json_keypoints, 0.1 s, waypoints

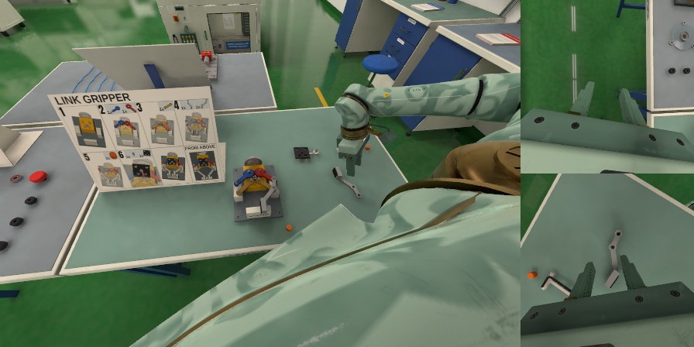R 240 -464 78, -40 -13 -91, -34 94 1, 44. L 279 596 231, 29 36 -89, 79 -61 1, 44. Base. Camera 120 -37 528, 47 -29 -83, -52 -85 0
{"right": {"points": [287.4, -447.7, 186.7, 250.7, -493.7, 77.4, 228.9, -433.7, 78.1]}, "left": {"points": [244.5, 553.3, 337.5, 304.1, 576.6, 231.1, 253.5, 615.8, 230.5]}, "base": [0.0, 0.0, 0.000]}

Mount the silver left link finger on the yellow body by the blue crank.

{"right": {"points": [277.2, -441.5, 162.2, 232.9, -486.1, 55.2, 216.4, -424.5, 55.3]}, "left": {"points": [245.0, 553.4, 337.7, 304.5, 576.4, 231.1, 254.1, 615.8, 230.7]}, "base": [0.0, 0.2, -0.001]}
